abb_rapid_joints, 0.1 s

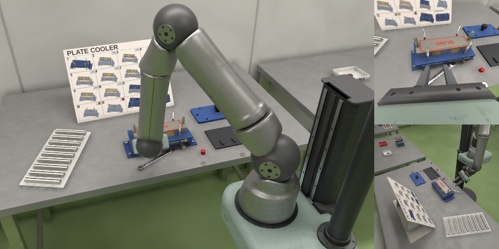R joints 43 38 1 135 68 -50 -17, 249 -407 90, -21 -77 -61, -98 17 12, 34. Torso joints 572. Camera 461 558 856, -27 -77 -57, -95 32 2
MoveAbsJ [43.5,38.2,0.8,134.6,67.7,-50.0,-17.3], vmax, fine, tool0;
g_MoveTo 34.0;
Set_torso [572.3];

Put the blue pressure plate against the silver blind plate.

MoveAbsJ [52.9,33.9,5.8,137.3,53.8,-41.2,-0.8], vmax, fine, tool0;
